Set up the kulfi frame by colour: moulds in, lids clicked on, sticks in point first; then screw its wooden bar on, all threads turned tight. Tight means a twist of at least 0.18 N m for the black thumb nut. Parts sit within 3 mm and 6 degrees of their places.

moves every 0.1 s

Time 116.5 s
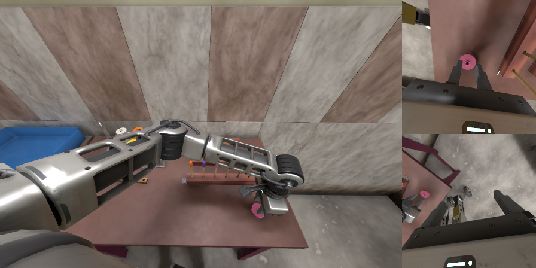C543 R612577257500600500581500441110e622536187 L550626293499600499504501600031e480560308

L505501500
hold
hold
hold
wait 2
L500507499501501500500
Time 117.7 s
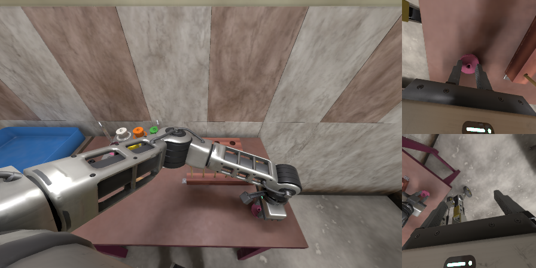C543 R612577257500600500581500441110e622536187 L551634292500600500505500600031e482564305

L500501500500500500476
hold
hold
hold
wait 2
L498489501
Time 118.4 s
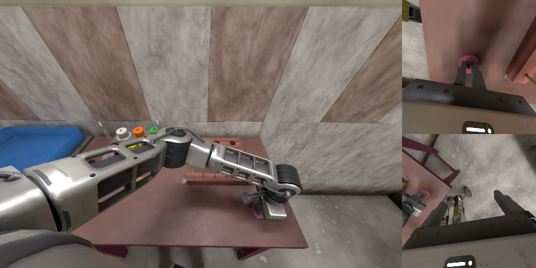C543 R612577257500600500581500441110e622536187 L551633292500600500505500600013e482564305

L495477502
L485469505
L472467507
L460473511
L454481513
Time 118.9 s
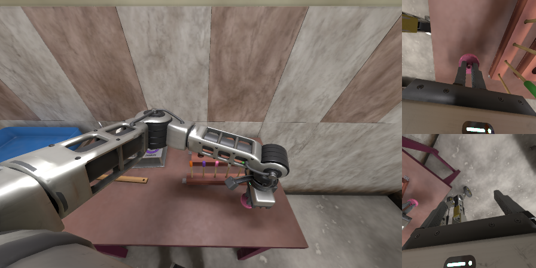C543 R612577257500600500581500441110e622536187 L537618296500600501505499600013e470556314

L451486513
L451487513
L451487514
L451487514
L451487514
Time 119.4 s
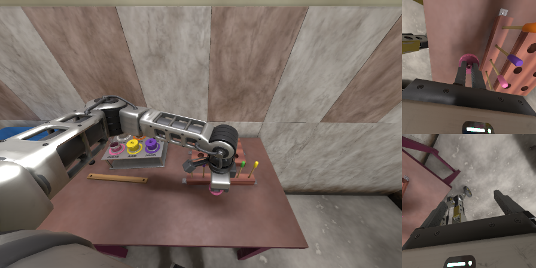C543 R612577257500600500581500441110e622536187 L509610304500600500505500600013e442551319

L451486514
L451486513
L451487514
L452488515
L452490516
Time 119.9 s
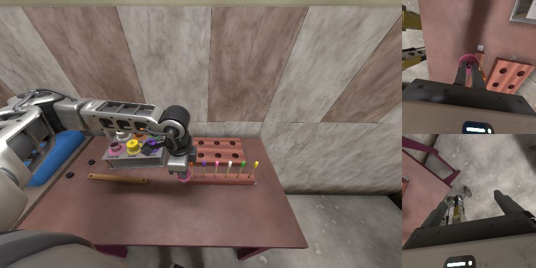C543 R612577257500600500581500441110e622536187 L482603312501600500505500600013e413544312

L451491517
L451493518
L452495519
L453496521
L453498522
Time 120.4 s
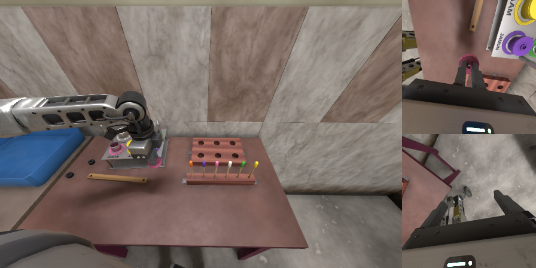C543 R612577257500600500581500441110e622536187 L455600322500600500505500600013e390539295

L453500523
L453500523
L453500523
L453501523
L453501523
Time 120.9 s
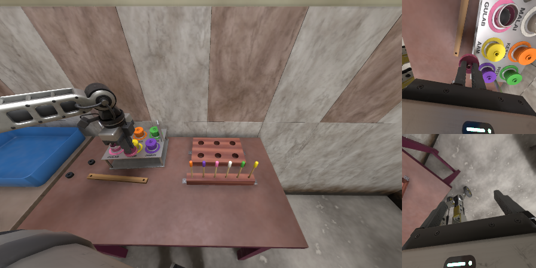C543 R612577257500600500581500441110e622536187 L429600335500600500505500600013e381536282

L453500523
L453499523
L453500523
L455500522
L463500518
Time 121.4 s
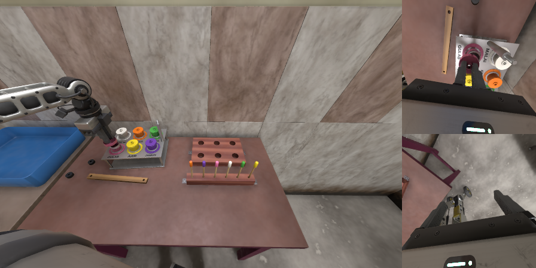C543 R612577257500600500581500441110e622536187 L403600347501600500505500600013e380535279

L474500513
L487500507
L496500503
hold
hold
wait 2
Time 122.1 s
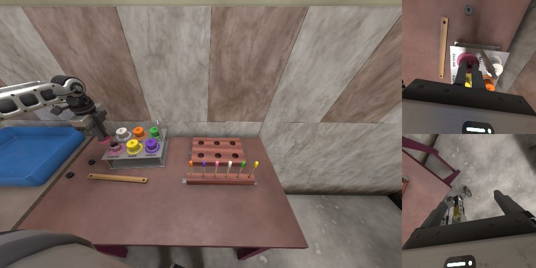C543 R612577257500600500581500441110e622536187 L398600350500600500505500600013e380536280

hold
L509505498
L517510497
L516513498
L512514499e502500505
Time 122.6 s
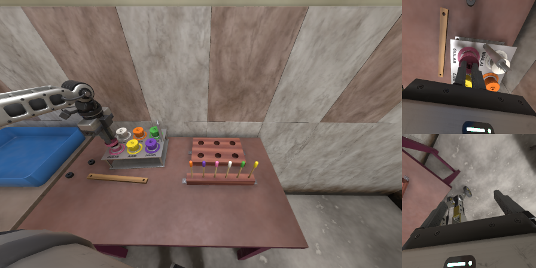C543 R612577257500600500581500441110e622536187 L404604349500600500505500600013e381536281

L506512499e501498504
L502508500
L500507500
L500507500
L500509500
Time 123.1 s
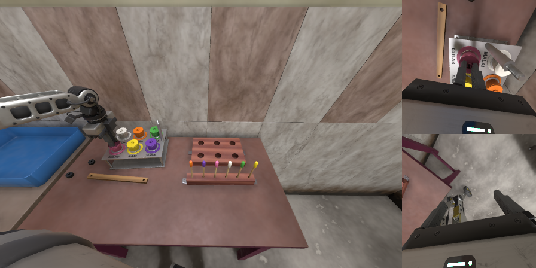C543 R612577257500600500581500441110e622536187 L405608349500600501505499600013e381536283

L500512500
L500515500
L499518500
L499520499
L499522499
hold
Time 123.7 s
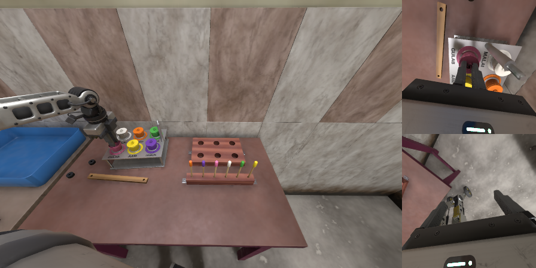C542 R612577257500600501581501441110e622536188 L404608350500600501505499600013e381537284

L499521499
L499512499
L499502499
L500498499
L500496500
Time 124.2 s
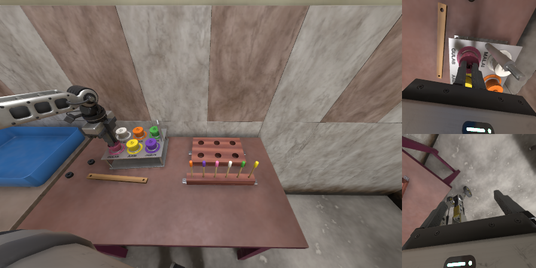C543 R612576257500600500581500441110e622536187 L405607348500600500505500600013e381536282

hold
L500498500
L500499500
hold
hold
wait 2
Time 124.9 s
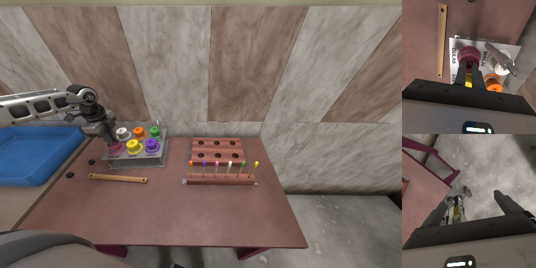C543 R612577257500600500581500441110e622536187 L405607349500600500505500600013e381536282

L500503500
L500506500500500500514
L500505500
hold
hold
L500500500
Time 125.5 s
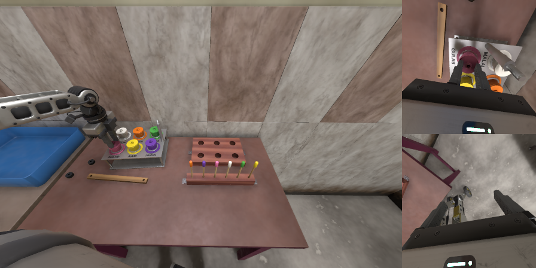C543 R612577257500600500581500441110e622536187 L405608349500600500505500600027e381536282

L501491499
L504480498
L514474495
L527474491
L538483487
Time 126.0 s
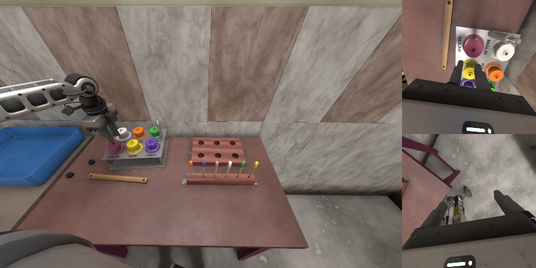C543 R612577257500600500581500441110e622536187 L414597346500600501505499600027e381535281

L544494485
L546500483
L547501483
L547500484
L546499484e513499520
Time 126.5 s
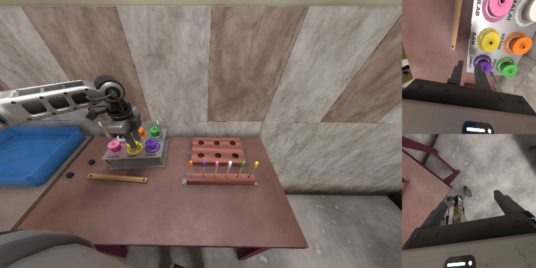C543 R612577257500600500581500441110e622536187 L437596338500600500505500600027e385536288

L546500484e515500521
L546500484
L547500484
L547500484
L546500484
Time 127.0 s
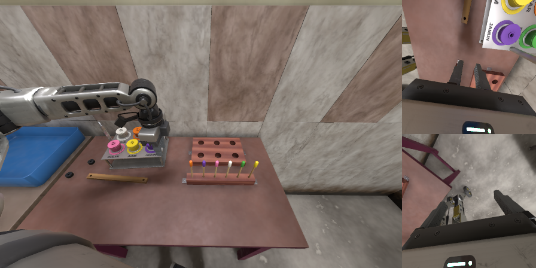C543 R612576257500600500581500441110e622536187 L465596328500600500505500600027e396537302

L546500484500500500503
L546500484
L544500485e536501522
L535500488
L525500491
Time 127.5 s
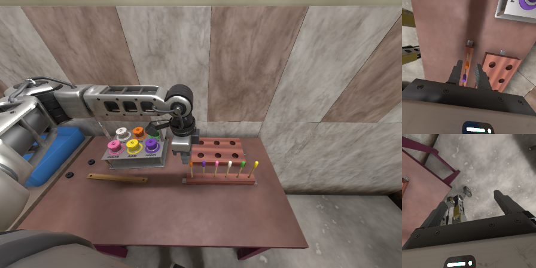C543 R612577257500600500581500441110e622536187 L486596321499600500505500600030e415539314

L513500495
L504500499
hold
L500500500
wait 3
L500510501
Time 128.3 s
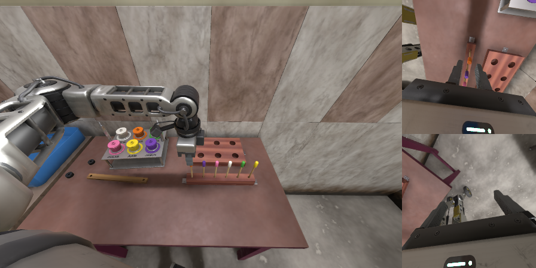C543 R612576257500600500581500441110e622536187 L490596320500600501505499600030e418539316

L501519502499500499500
L501521503
L499519503500500500500
L499512501
hold
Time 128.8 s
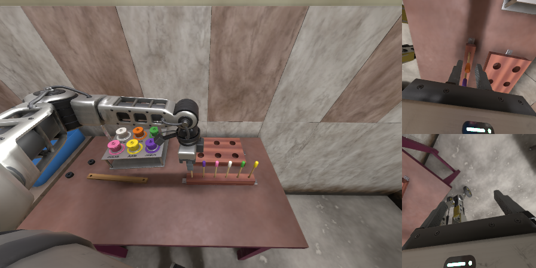C543 R612576257500600500581500441110e622536187 L490605321500600500505500600030e418544315

hold
L501500500500500500470
hold
hold
hold
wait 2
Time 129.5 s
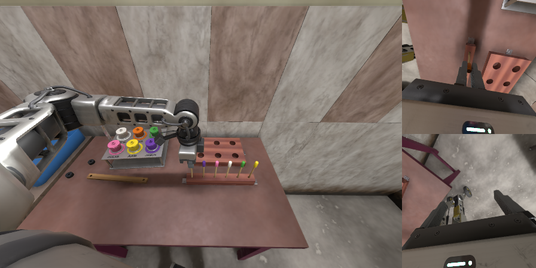C543 R612576257500600500581500441110e622536187 L490605321500600500505500600010e419544315

L500488500
L499474500
L498462501
L495455503
L485458512
